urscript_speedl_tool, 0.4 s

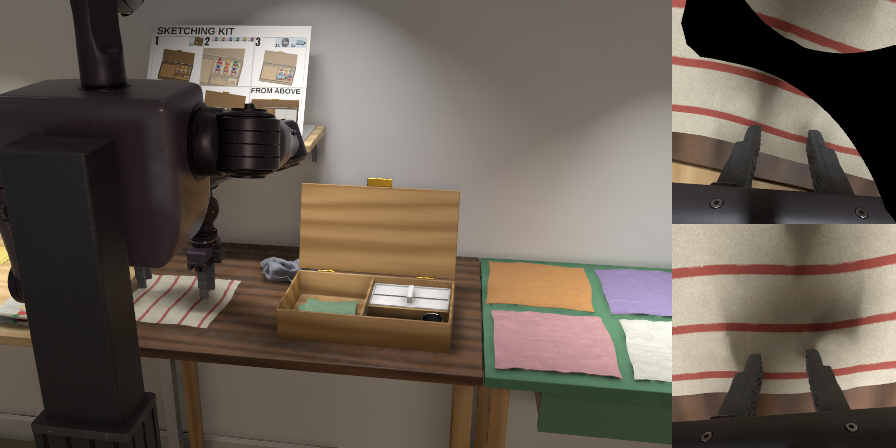R -321 777 1569, 0 100 0, 18 0 98, 36. L -479 761 1595, 1 100 4, -3 4 -100, 38. Base. Camera 814, 0 36 93, 100 1 0

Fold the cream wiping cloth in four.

speedl(in_tool([0.002, 0.002, 0.049, 0.00, 0.00, 0.00]), a=5) # right
rq_move(171) # right
speedl(in_tool([-0.003, -0.010, 0.074, -0.08, -0.03, 0.32]), a=5) # left
rq_move(173) # left
set_base([0.000, 0.000, 0.000])
